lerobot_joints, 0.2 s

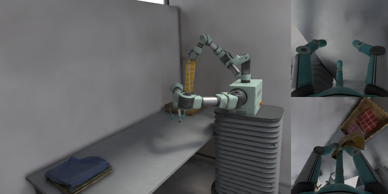R joints 131 35 -79 60 -136 129 -26, 586 -298 1322, 59 7 -81, -80 -9 -59, 0, tips 0 -11 148, 4 4 148, -6 3 148. L joints 105 59 -93 116 -118 116 28, 427 301 937, 0 0 -100, 98 18 0, 76, tips 0 46 147, 40 -23 147, -41 -23 147. Torso joints 269. Base. Camera -313 1640 1492, 59 -77 -24, -80 -59 -8
{"right_j1.pos": 131.5, "right_j2.pos": 34.7, "right_j3.pos": -78.8, "right_j4.pos": 59.5, "right_j5.pos": -136.2, "right_j6.pos": 129.0, "right_j7.pos": -26.1, "right_grip.pos": 0, "right_thumb_x.pos": 0.0, "right_thumb_y.pos": -10.8, "right_thumb_z.pos": 147.7, "right_index_x.pos": 4.4, "right_index_y.pos": 3.9, "right_index_z.pos": 148.3, "right_middle_x.pos": -5.6, "right_middle_y.pos": 3.4, "right_middle_z.pos": 148.1, "left_j1.pos": 104.5, "left_j2.pos": 59.4, "left_j3.pos": -93.4, "left_j4.pos": 115.7, "left_j5.pos": -118.4, "left_j6.pos": 116.4, "left_j7.pos": 27.8, "left_grip.pos": 54, "left_thumb_x.pos": 0.0, "left_thumb_y.pos": 46.0, "left_thumb_z.pos": 146.7, "left_index_x.pos": 40.1, "left_index_y.pos": -22.7, "left_index_z.pos": 146.9, "left_middle_x.pos": -40.6, "left_middle_y.pos": -22.9, "left_middle_z.pos": 147.1, "t1.pos": 268.6, "forward.pos": 0.0, "left.pos": 0.0, "turn_left.pos": 0.0}

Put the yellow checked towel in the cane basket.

{"right_j1.pos": 129.9, "right_j2.pos": 38.0, "right_j3.pos": -77.5, "right_j4.pos": 64.2, "right_j5.pos": -134.7, "right_j6.pos": 128.8, "right_j7.pos": -26.3, "right_grip.pos": 39, "right_thumb_x.pos": 0.0, "right_thumb_y.pos": 25.6, "right_thumb_z.pos": 120.2, "right_index_x.pos": -36.1, "right_index_y.pos": -20.3, "right_index_z.pos": 101.7, "right_middle_x.pos": 34.0, "right_middle_y.pos": -20.4, "right_middle_z.pos": 102.7, "left_j1.pos": 104.5, "left_j2.pos": 59.4, "left_j3.pos": -93.4, "left_j4.pos": 115.7, "left_j5.pos": -118.4, "left_j6.pos": 116.4, "left_j7.pos": 27.8, "left_grip.pos": 54, "left_thumb_x.pos": 0.0, "left_thumb_y.pos": 46.1, "left_thumb_z.pos": 146.8, "left_index_x.pos": 40.2, "left_index_y.pos": -22.7, "left_index_z.pos": 146.9, "left_middle_x.pos": -40.3, "left_middle_y.pos": -22.9, "left_middle_z.pos": 147.1, "t1.pos": 268.6, "forward.pos": 0.0, "left.pos": 0.0, "turn_left.pos": 0.0}
